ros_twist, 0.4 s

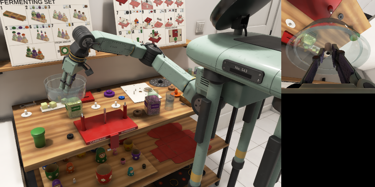R 582 502 222, 33 27 -91, -63 78 1, 22. Base. Camera -340 696 632, 76 -47 -44, -52 -86 3

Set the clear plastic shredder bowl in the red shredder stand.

twist: {linear: {x: -0.082, y: -0.204, z: -0.014}, angular: {x: 0.00, y: 0.03, z: 0.12}}
gripper: {position: 0.000}
cmd_vel: {linear: {x: 0.000, y: 0.000}, angular: {z: 0.000}}
